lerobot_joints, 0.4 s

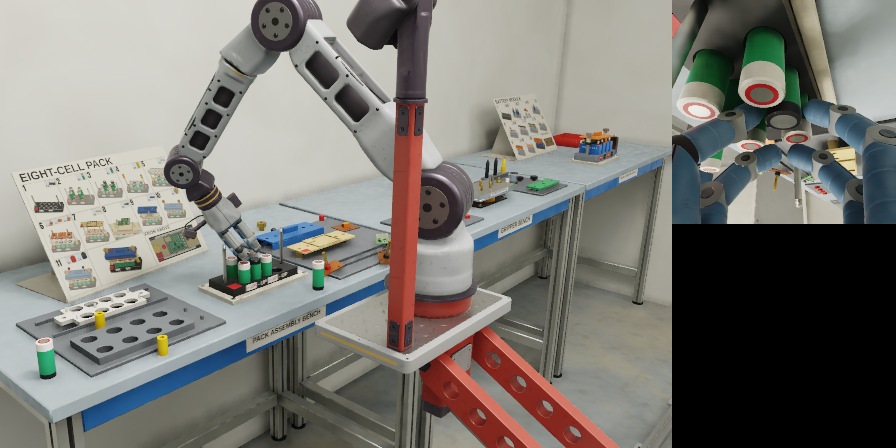R joints -21 38 108 -29 60 61, 717 62 936, -18 -51 -84, 94 -34 0, 30, tips 18 -23 146, 18 23 147, -18 10 143, -18 -10 143. Torso joints 450. Base. Camera -374 989 1430, 64 -72 -29, -74 -67 1
{"j1.pos": -20.9, "j2.pos": 38.4, "j3.pos": 108.1, "j4.pos": -28.6, "j5.pos": 59.8, "j6.pos": 61.1, "grip.pos": 23, "thumb_x.pos": 17.8, "thumb_y.pos": -22.8, "thumb_z.pos": 146.5, "index_x.pos": 18.4, "index_y.pos": 22.8, "index_z.pos": 146.9, "middle_x.pos": -18.4, "middle_y.pos": 9.9, "middle_z.pos": 143.0, "ring_x.pos": -18.4, "ring_y.pos": -9.9, "ring_z.pos": 143.1, "t1.pos": 450.3, "forward.pos": 0.0, "left.pos": 0.0, "turn_left.pos": 0.0}

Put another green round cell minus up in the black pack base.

{"j1.pos": -20.9, "j2.pos": 36.7, "j3.pos": 107.9, "j4.pos": -28.1, "j5.pos": 61.4, "j6.pos": 60.2, "grip.pos": 24, "thumb_x.pos": 18.9, "thumb_y.pos": -22.8, "thumb_z.pos": 146.5, "index_x.pos": 18.4, "index_y.pos": 22.7, "index_z.pos": 146.9, "middle_x.pos": -18.4, "middle_y.pos": 20.4, "middle_z.pos": 145.8, "ring_x.pos": -18.4, "ring_y.pos": -20.5, "ring_z.pos": 146.0, "t1.pos": 450.3, "forward.pos": 0.0, "left.pos": 0.0, "turn_left.pos": 0.0}
